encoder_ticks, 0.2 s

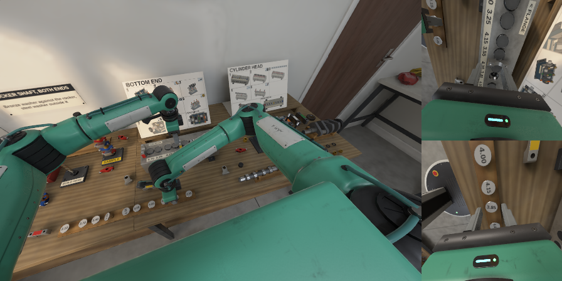R joints 75 10 -106 109 -111 78 15, 394 55 844, 0 1 -100, 100 -3 0, 45. L joints 82 14 -86 85 81 -91 -20, 604 -19 988, 1 0 -100, 100 -3 1, 45. Torso joints 690. Base. Camera 130 -27 1477, 62 -22 -76, -33 -94 0
2897,2163,843,3283,785,2931,2214,45,2979,2204,1065,3020,2972,1014,1815,45,690,0,0,2048

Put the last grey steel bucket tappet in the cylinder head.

2897,2163,843,3283,785,2931,2213,45,2975,2288,1075,3124,2978,1000,1835,45,690,0,0,2048
